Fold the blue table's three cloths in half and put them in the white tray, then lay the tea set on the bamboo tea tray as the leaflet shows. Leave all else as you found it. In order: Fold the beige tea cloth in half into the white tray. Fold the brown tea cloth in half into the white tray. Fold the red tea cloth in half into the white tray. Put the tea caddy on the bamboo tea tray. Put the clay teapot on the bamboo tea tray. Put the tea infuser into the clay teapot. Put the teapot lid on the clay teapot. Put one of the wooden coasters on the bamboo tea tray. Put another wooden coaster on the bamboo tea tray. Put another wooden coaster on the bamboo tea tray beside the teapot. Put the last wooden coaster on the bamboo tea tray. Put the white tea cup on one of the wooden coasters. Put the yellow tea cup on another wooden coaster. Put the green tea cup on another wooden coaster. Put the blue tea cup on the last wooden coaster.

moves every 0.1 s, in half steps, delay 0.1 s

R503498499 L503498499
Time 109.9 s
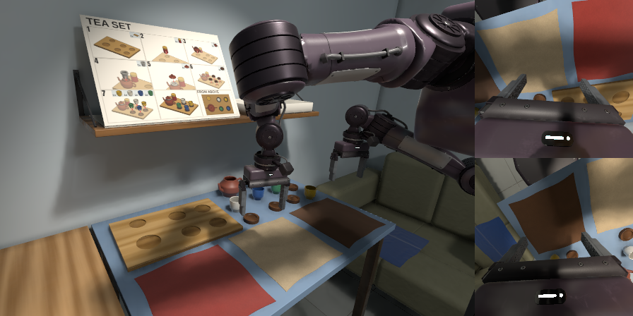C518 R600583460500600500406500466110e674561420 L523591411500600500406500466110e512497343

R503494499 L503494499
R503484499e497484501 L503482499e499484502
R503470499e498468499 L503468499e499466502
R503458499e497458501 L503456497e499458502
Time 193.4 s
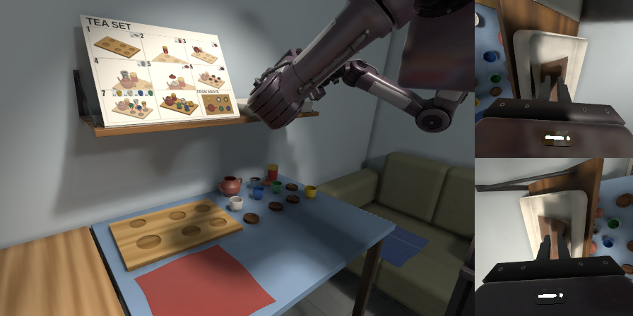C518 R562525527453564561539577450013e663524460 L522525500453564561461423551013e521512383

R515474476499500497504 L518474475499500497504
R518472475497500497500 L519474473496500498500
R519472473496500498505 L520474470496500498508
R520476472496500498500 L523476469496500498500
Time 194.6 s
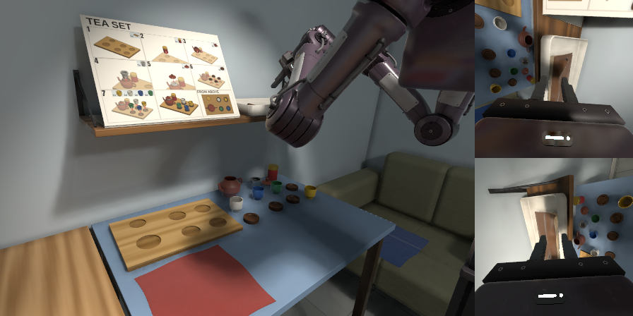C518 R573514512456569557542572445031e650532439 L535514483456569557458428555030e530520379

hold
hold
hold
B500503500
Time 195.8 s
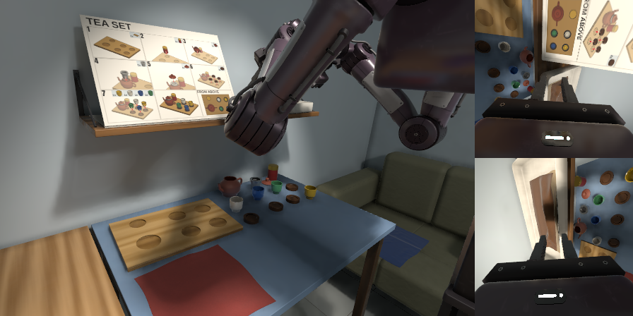C518 R550514495456569557543572445031e630532424 L512514465456570557457428555030e510521363

B500557501
B500553500
B500548500
B500541500
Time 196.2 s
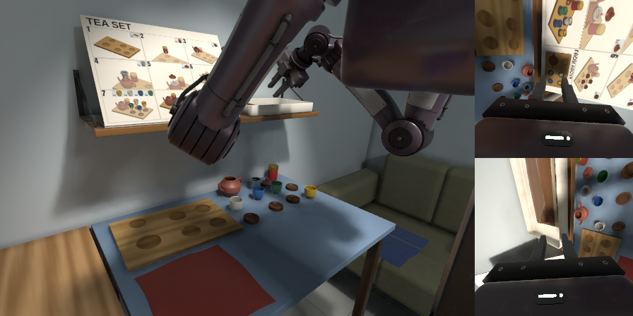C518 R530514480456569557543572446031e609532408 L492514450456569557457428555030e490520348

B500532500
B500522500
B500511500
hold
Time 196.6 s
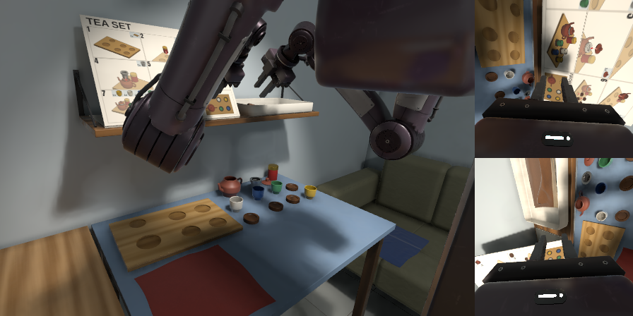C518 R519514472456569557543572446031e597532399 L481514442457570557457428555030e478520339

hold
hold
hold
hold
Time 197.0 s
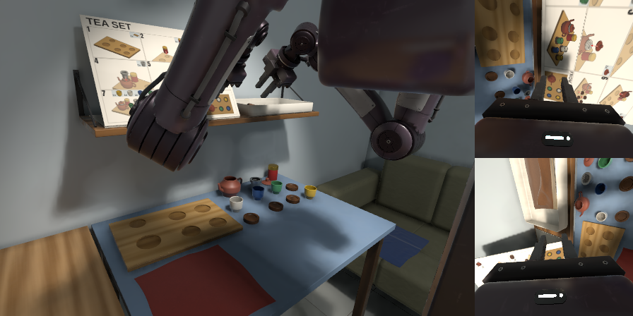C518 R521514473456569557543572445031e597532399 L483514443456569557458428555030e478520339

hold
hold
hold
hold
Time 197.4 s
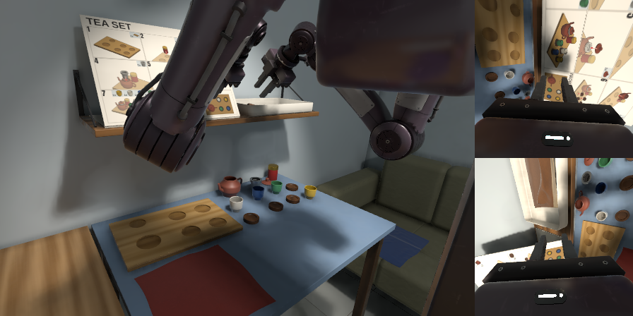C518 R520514472456569557543572445031e597532399 L482514442456569557457428555030e477520339

R504516486496500498503 L504516486496500498503
R504536471495500496506 L503536470495500496507
R505556456492500494500 L501556454492500494500
R505572445488500492510 L502572444488500492505
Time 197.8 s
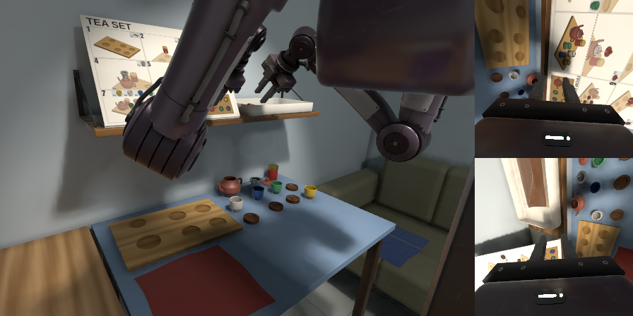C518 R521520468458572555544569443031e601532398 L482520439458572555456431557037e478522335

R501578441486500492500 L501578441487500490500
R498578442487500490503 L497576439487500490503
R494576440487500490500 L492576439487500490500
R489574438485500489500 L488574440487500490500
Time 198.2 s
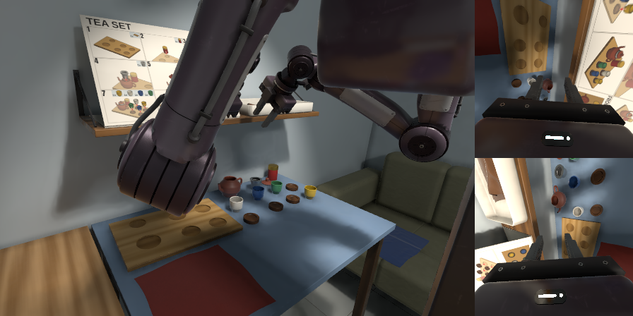C518 R521537456463580548549560437044e613531399 L482537426464580548451440564043e482527320

R485572436485500489500 L485574436487500490500
R483572437485500489505 L482572434484500491505
R480572434485500489500 L482572434484500491500
R480570434487500490500 L483570435487500490500
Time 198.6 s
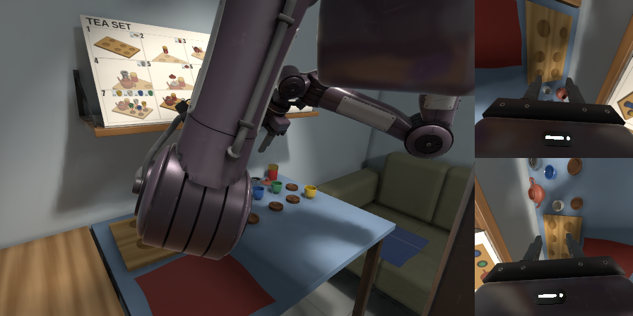C518 R517554442471588538553548431049e617530403 L478554412471588538447452570048e492529305

R482570434487498490500 L483570435485498489500
R484568433484498491500 L484570433485498489500
R484568429483500490500 L483570431485500489500
R481568425483500488500 L483570426483500488503
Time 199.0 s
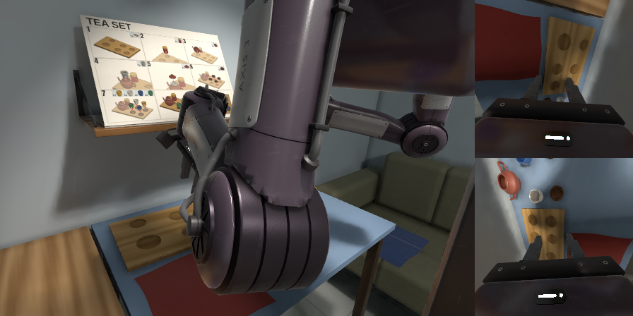C518 R513570427478593528557536426049e613530404 L474570397478593528443464574048e506530296

R479568425483500488500 L482568424483500488500
R482568424483500488500 L482566424483500488500
R483566426483500488500 L483566426485500489500
R487566432485500489500 L485566432485500489500
